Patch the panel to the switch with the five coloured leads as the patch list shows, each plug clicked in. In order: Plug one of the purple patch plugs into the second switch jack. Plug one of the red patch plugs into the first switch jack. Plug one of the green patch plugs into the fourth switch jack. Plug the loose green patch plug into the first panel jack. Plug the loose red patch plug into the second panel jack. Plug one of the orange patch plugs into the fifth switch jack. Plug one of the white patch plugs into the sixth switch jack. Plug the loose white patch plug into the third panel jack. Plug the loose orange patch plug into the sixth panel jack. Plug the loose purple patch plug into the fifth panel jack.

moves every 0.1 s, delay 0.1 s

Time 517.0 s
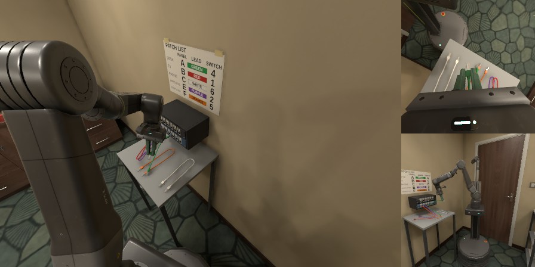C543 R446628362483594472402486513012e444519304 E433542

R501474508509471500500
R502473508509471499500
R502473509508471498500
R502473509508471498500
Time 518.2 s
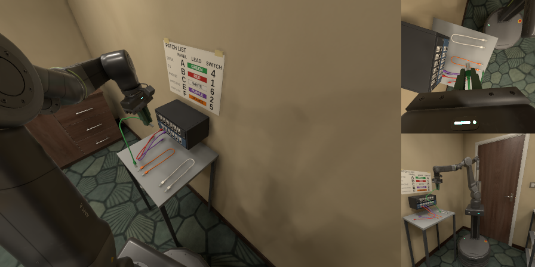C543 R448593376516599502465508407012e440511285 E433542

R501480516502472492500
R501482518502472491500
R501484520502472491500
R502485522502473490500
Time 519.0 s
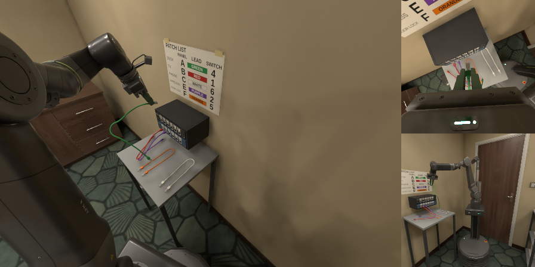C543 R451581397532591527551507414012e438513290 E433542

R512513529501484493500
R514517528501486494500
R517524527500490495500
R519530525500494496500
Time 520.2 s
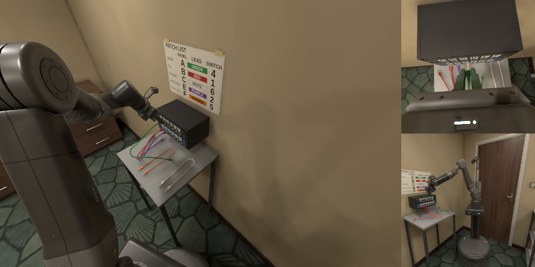C543 R452618404535586536570501429012e436520304 E433542

R506548490501502499500
R509542495502504497500
R509534499503505496500
R508526503504506496500
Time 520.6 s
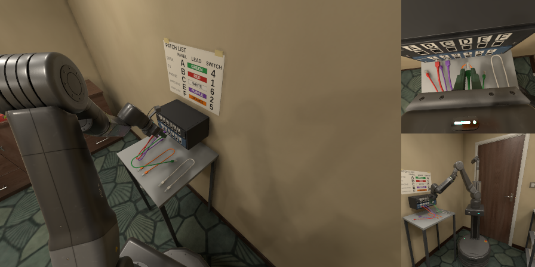C543 R454638401539585536567500426012e434525312 E433542

R508517506504505497500
R507510506503503498500
R505504504
R503500502
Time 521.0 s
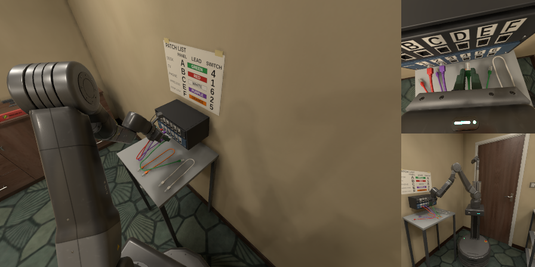C543 R458645403545581537563501422012e434530319 E433542

R503499502
R504499502
R503499502
R502499502
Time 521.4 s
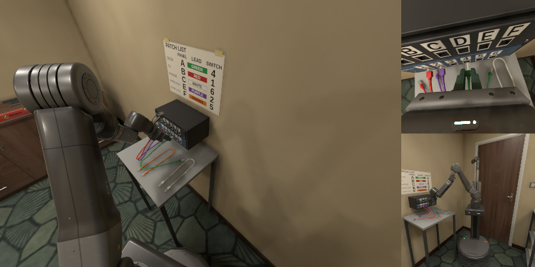C543 R459645405545581537562501422012e435531320 E433542

R501500502
R501502503
R500503504
R500502504
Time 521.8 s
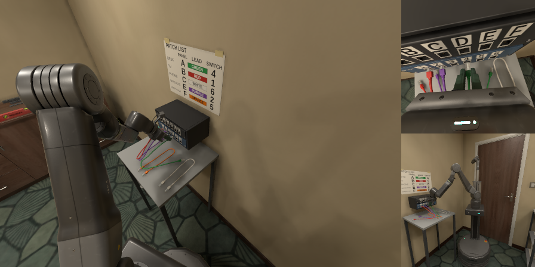C543 R459646405545582536562500422012e435532321 E433542

R501501503499497501500
R503499502497494504500
R504498501497493505500
R504497501497493504500
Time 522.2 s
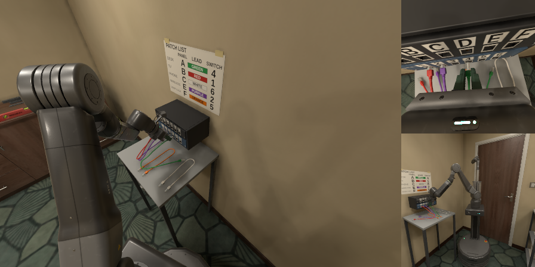C543 R459646406539585535567500426012e435532321 E433542

R505496501498496502500
R506496502
hold
hold
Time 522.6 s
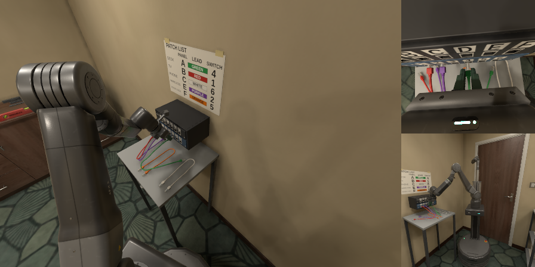C543 R460646405534588534571500429012e437531320 E433542

R505497502
hold
R504497501
R502498500
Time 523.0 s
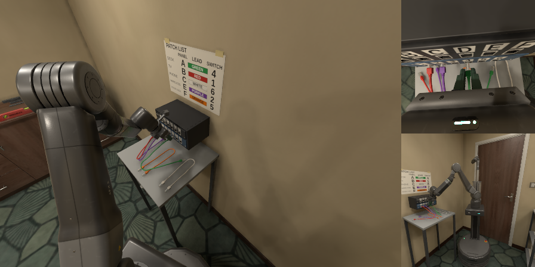C543 R460645405534588534571501429012e437530320 E433542

R500499499
R498499497503504497500
R497498495505507495500
R498497494505507494500
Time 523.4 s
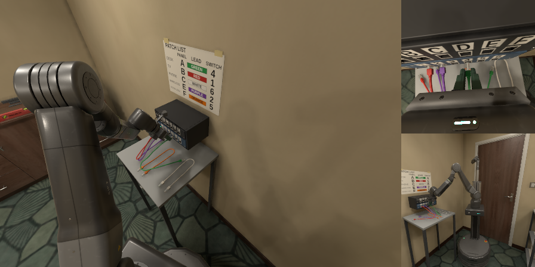C543 R458645405538585536568501426012e436530319 E433542

R500497497504506495500
R502498500
R503499502
R503499502
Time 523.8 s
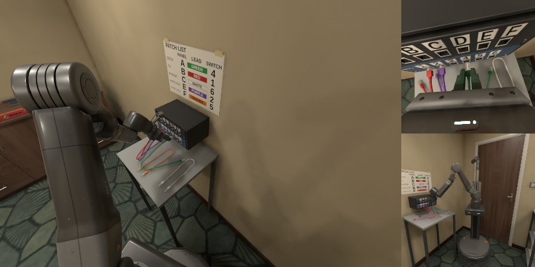C543 R459644404546581537562500422012e434531320 E433542

R502500502
R500501501
R499502502501500500500
R499503502
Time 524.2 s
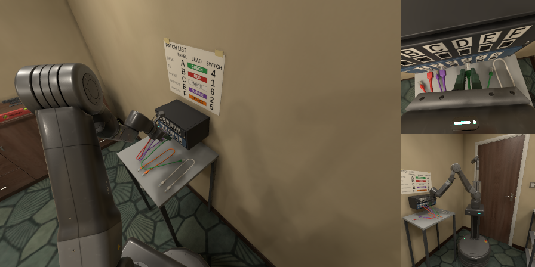C543 R459645405546581537562500422012e435532321 E433542

R499503501499498501500
R500502501497495503500
R500501501496493505500
R501500500495493506500
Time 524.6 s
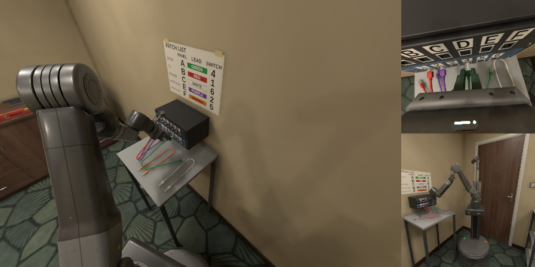C543 R459645406542583536565500424012e435532321 E433542

R502499501496494505500
R502499501
R502499500
hold
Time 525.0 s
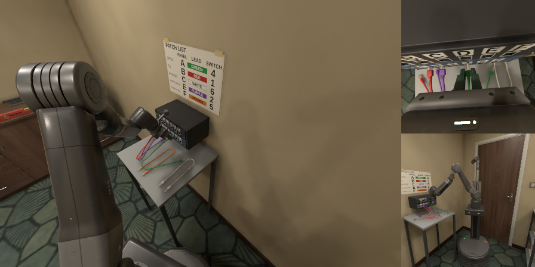C543 R460645406536587535570500428012e437530320 E433542

hold
hold
R502499501
R504500504
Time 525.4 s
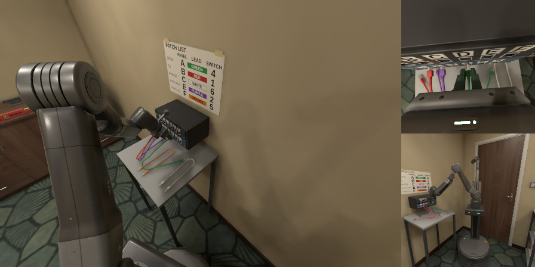C543 R460645406536587535570500429012e437530319 E433542

R505500505
R506500505
R506500505
R505501505
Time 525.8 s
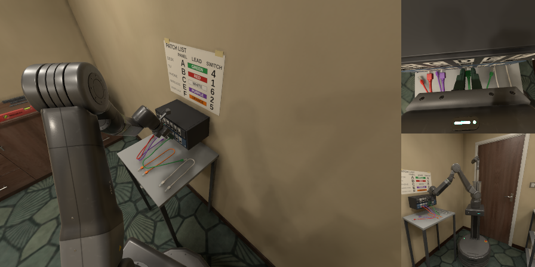C543 R462644408535587534570500429012e438531321 E433542

hold
hold
R502501503
R501501501
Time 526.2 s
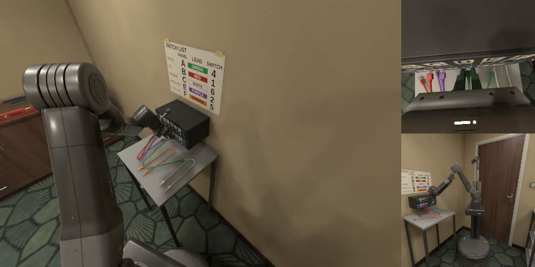C543 R462644408535587534570500429012e438531321 E433542

R499501499
R498501498501500500500
R498501498
hold
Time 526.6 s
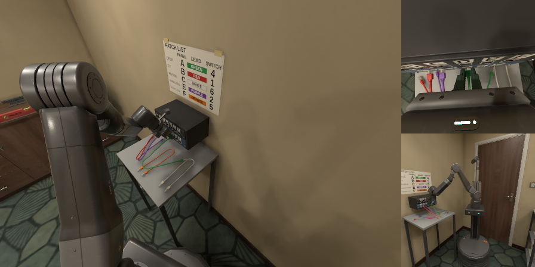C543 R461644407535587535570500429012e437531320 E433542

hold
R499499499500500500500
hold
hold
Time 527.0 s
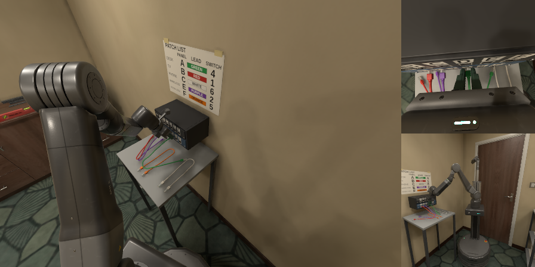C543 R461644407535587535570500429012e437531320 E433542

hold
R498499498500500500510
R498499498500500500509
hold
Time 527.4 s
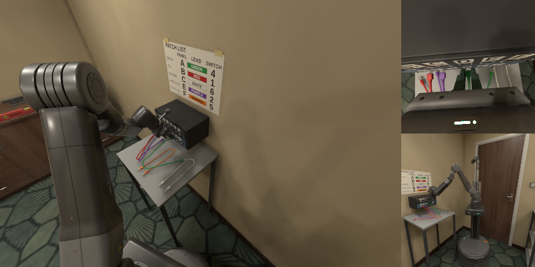C543 R461644407535587535570500429012e437531320 E433542

hold
R499499499
hold
R500499498500500500503
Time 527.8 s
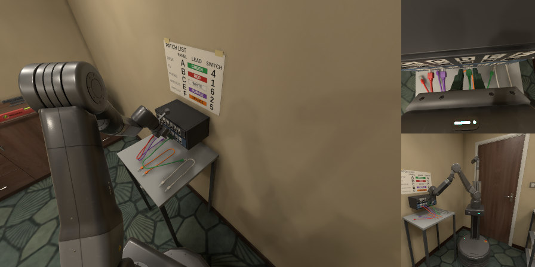C543 R461644407535587535570500429021e438531320 E433542

R498496496
R495490494
R493483490501501500500
R492480485502503499500
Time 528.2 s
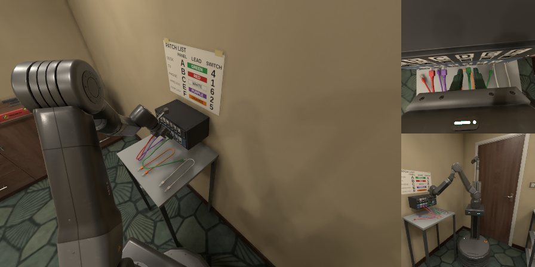C543 R460642405535587535570500429024e437529318 E433542

R492484477503507496500
R496493471505510494500
R504504468507512494500
R515513467509513494500
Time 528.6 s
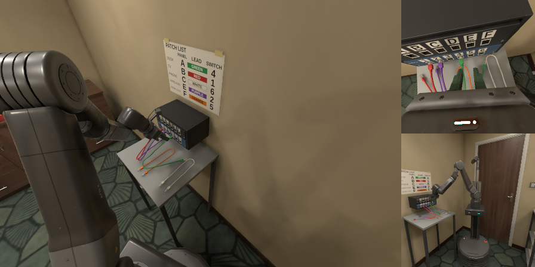C543 R458637395545582535561501421024e435524311 E433542

R524520467510512495500
R529524468510510498500
R530526469510509502500
R526528471510508505500
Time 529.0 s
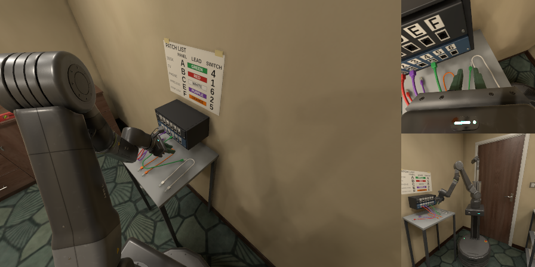C543 R468646381556574538547510412024e438524312 E433542

R517532476509506507500
R507533486507504508500
R498528500504503507500
R492520511503502506500
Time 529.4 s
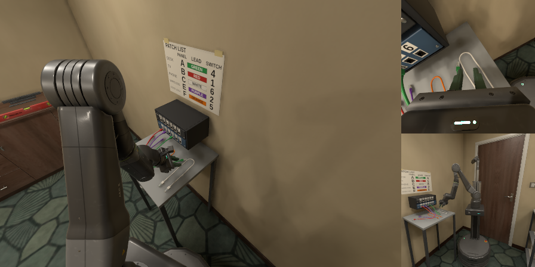C543 R474660373552575542538524411024e448529319 E433542

R490510520
R492503522
R494500517
R496499509
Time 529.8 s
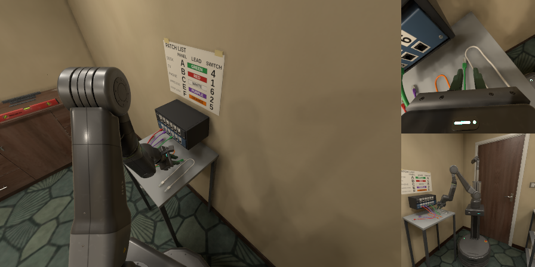C543 R471664381549576543536528411024e447534325 E433542

hold
R500499500
R500500499500501500500
R500500499
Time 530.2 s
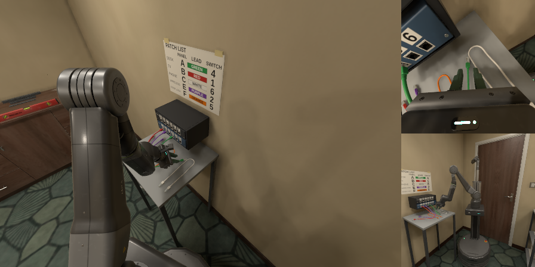C543 R470664383549576543536528411024e446535326 E433542

hold
hold
R502501501
R503504503500500500497
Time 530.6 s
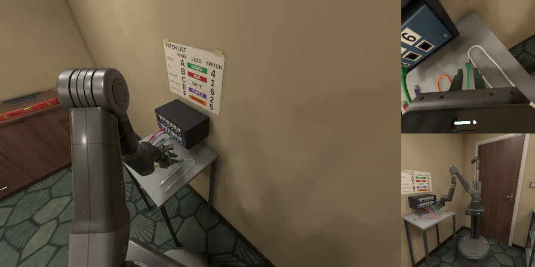C543 R470664383550576543535527410024e446535326 E433542

R506508505500501500500
R508511507500502500500
R509513508
R508513508501501500500
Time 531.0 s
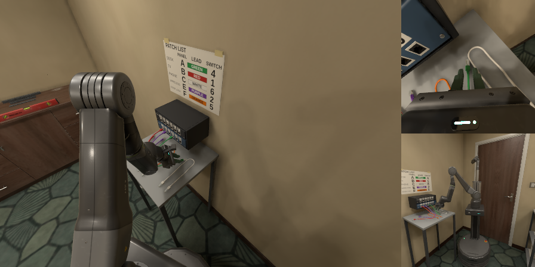C543 R473668386550576541534527410021e448538329 E433542

R507510505
R505507503500501500500
R502504501
R500502500
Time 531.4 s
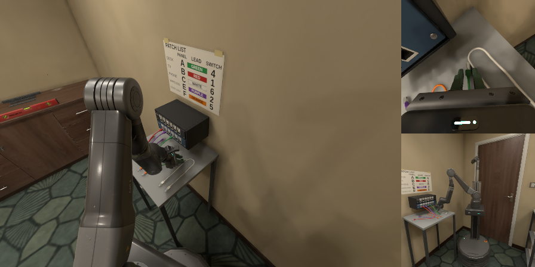C543 R476673388551576541532527409021e450543333 E433542

R500501500500500500497
hold
hold
hold
